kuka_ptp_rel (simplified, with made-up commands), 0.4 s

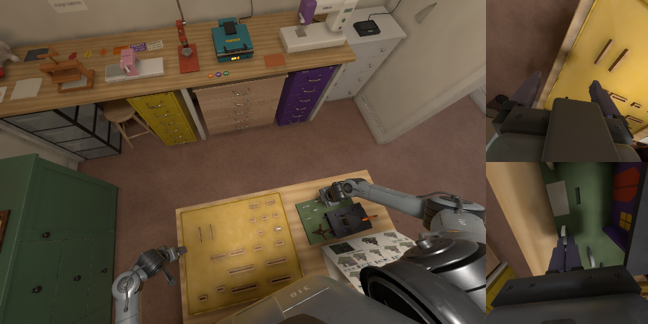R joints -7 57 -47 74 -31 -19 -7, 195 -479 58, 0 0 -100, -99 13 0, 6. L joints -25 19 3 103 -58 -67 65, 241 300 158, 0 0 -100, 7 -100 0, 93. Torso joints 724. Base. Head -23 69. Camera 211 -22 1051, 33 -14 -93, -39 -92 0

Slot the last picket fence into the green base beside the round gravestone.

R: PTP_REL {A1 0.31, A2 -0.85, A3 -0.27, A4 -1.37, A5 0.38, A6 0.32, A7 -0.73}
R: GRIP(0.0)
